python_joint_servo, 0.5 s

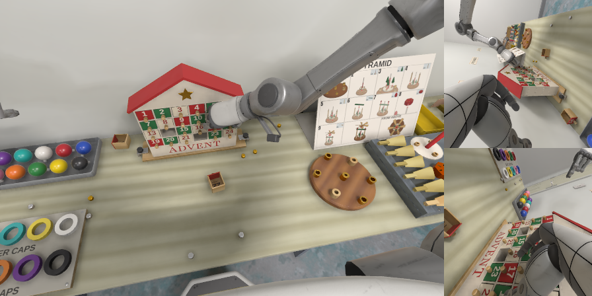R joints 101 56 -134 117 -35 -20 90, 575 -92 172, 56 -1 -83, 4 100 1, 41, tips 12 11 134, 16 90 136, 7 47 80, -11 44 72. L joints 101 110 -123 113 -16 36 37, 537 398 340, 68 -10 -72, 12 99 -3, 34, tips 13 -16 134, 16 -85 136, 7 -47 80, -11 -43 71. Torso joints 749. Base. Camera 128 -12 659, 59 -11 -80, -18 -98 0
right.servo_j([1.767, 0.971, -2.341, 2.045, -0.605, -0.347, 1.565])
right.gripper.move(0.041)
right.move_thumb(0.012, 0.011, 0.134)
right.move_index(0.016, 0.090, 0.136)
right.move_middle(0.007, 0.047, 0.080)
right.move_ring(-0.011, 0.044, 0.072)
left.servo_j([1.767, 1.921, -2.148, 1.967, -0.271, 0.625, 0.639])
left.gripper.move(0.034)
left.move_thumb(0.013, -0.016, 0.134)
left.move_index(0.016, -0.085, 0.136)
left.move_middle(0.007, -0.047, 0.080)
left.move_ring(-0.011, -0.043, 0.071)
torso.move(0.749)
base.move(0.000, 0.000, 0.000)

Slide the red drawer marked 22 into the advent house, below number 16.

right.servo_j([1.833, 0.858, -2.410, 2.268, -0.172, -0.759, 1.515])
right.gripper.move(0.044)
right.move_thumb(0.012, 0.010, 0.134)
right.move_index(0.016, 0.092, 0.136)
left.servo_j([1.766, 1.920, -2.148, 1.968, -0.272, 0.623, 0.639])
left.gripper.move(0.035)
left.move_thumb(0.013, -0.015, 0.134)
left.move_ring(-0.010, -0.044, 0.071)
